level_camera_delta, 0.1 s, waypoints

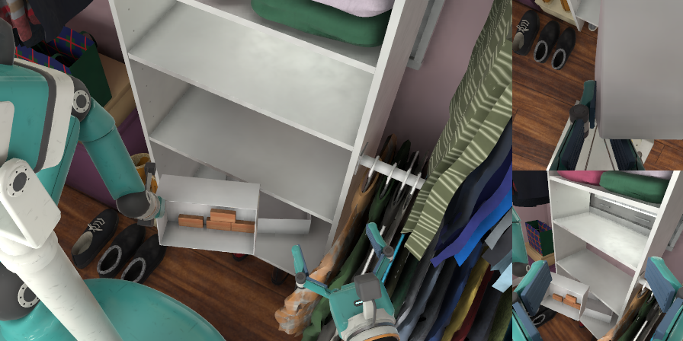R 117 665 335, -24 7 97, 96 -15 25, 96. L -239 1205 684, 6 91 42, 99 -1 -11, 2. Camera 1937, 1 83 56, 100 -1 0

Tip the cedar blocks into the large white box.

R500500499500500500500 L490506498503492501498
